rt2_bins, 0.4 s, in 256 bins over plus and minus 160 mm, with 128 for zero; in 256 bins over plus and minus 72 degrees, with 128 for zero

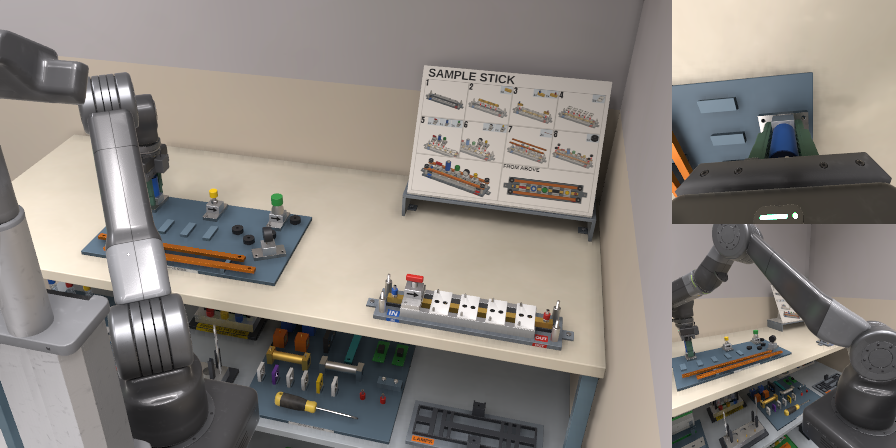R 659 322 34, 0 0 -100, 100 -1 0, 30. Base. Camera -699 -518 933, 81 23 -54, 26 -96 -1

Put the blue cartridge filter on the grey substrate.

0 123 113 170 128 128 128 212 128 128 128
